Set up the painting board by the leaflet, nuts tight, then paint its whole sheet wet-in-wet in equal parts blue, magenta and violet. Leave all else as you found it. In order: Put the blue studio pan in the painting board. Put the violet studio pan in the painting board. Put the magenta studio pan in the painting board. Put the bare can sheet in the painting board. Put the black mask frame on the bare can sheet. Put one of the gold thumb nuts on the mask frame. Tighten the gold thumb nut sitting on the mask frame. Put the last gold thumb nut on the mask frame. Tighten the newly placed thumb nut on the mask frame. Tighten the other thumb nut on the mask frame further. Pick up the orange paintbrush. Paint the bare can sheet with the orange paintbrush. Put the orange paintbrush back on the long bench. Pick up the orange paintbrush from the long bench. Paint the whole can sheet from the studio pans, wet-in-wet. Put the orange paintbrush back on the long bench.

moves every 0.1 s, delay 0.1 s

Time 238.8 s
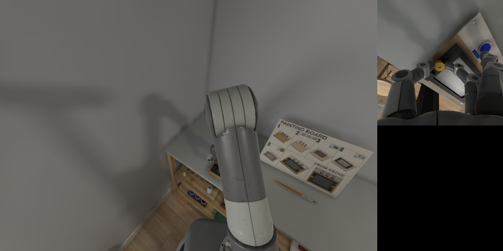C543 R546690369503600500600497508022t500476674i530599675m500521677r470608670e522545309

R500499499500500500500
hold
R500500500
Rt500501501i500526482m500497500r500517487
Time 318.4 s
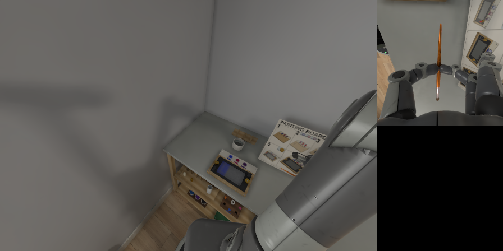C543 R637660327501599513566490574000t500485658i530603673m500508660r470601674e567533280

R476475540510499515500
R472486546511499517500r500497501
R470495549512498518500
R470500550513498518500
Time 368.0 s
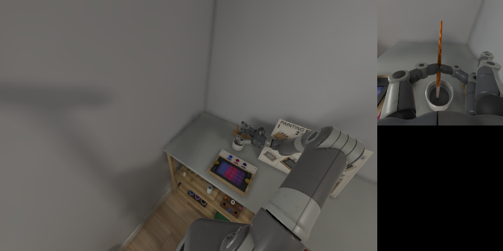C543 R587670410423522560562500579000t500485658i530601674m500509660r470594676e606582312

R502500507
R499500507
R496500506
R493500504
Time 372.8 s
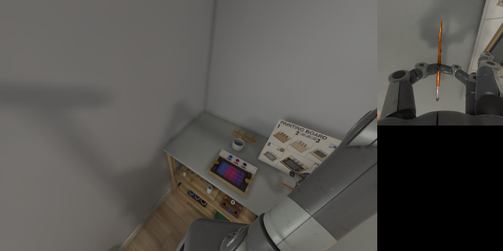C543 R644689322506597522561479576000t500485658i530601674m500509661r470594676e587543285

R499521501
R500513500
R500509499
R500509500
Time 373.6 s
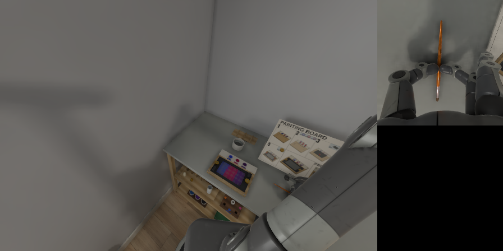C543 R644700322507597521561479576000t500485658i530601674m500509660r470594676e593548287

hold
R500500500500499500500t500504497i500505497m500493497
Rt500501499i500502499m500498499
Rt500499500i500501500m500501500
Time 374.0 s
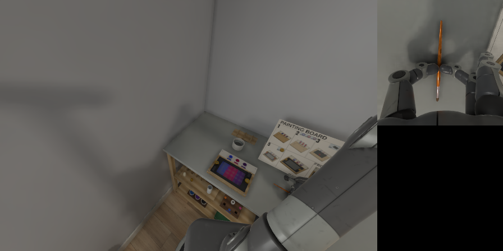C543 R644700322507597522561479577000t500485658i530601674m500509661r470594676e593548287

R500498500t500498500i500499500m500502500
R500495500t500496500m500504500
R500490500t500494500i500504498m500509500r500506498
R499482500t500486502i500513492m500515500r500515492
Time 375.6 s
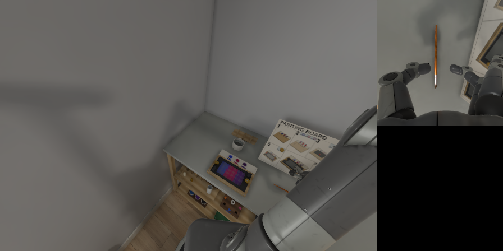C543 R644686322507597522561479577048t500465661i530621660m500536666r470624657e583541284

R490465493492500503500t500470508m500526503
R487469491489500503500t500472502i500502498m500527501
R488475491489500503500t500474500m500530501
R491480492490500503500t500477499m500516501
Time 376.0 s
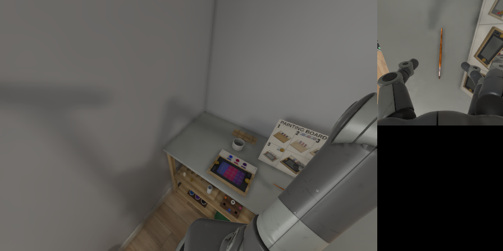C543 R639670318503599510561491579124t500426677i530623659m500573678r470624657e569534283

R494487494493500502500m500512499
R496493497495500502500t500491499i500503497
hold
R499500500t500499500m500502500
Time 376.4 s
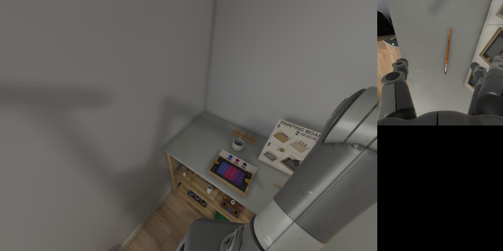C543 R636665316500600501561499579152t500408676i530623659m500589678r470624657e567534283

hold
hold
hold
hold
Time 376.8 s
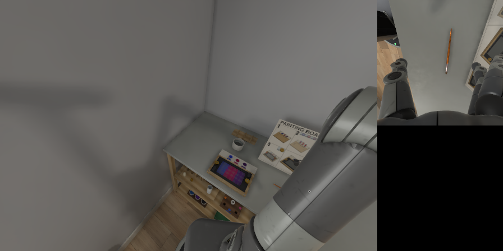C543 R636665316500600500561500579152t500407676i530622659m500591678r470624657e567534283

hold
hold
hold
hold
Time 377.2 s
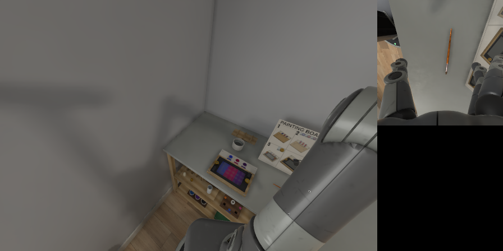C543 R636665316499600500561500579152t500407676i530622659m500591678r470624657e567534283

hold
hold
hold
hold
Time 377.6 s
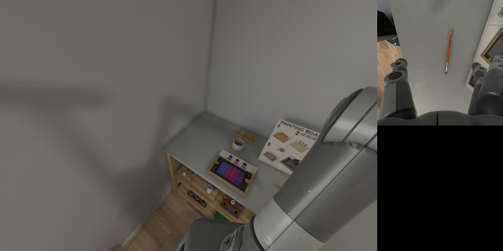C543 R636665316499600500561500579152t500407676i530622659m500591678r470624657e567534283

hold
hold
hold
hold
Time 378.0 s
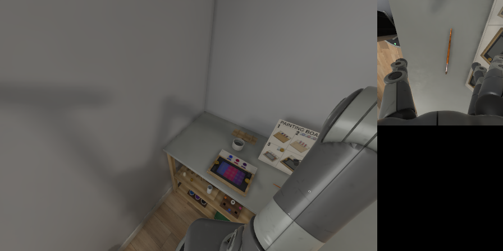C543 R636665316499600500561500579152t500407676i530622659m500591678r470624657e567534283

done
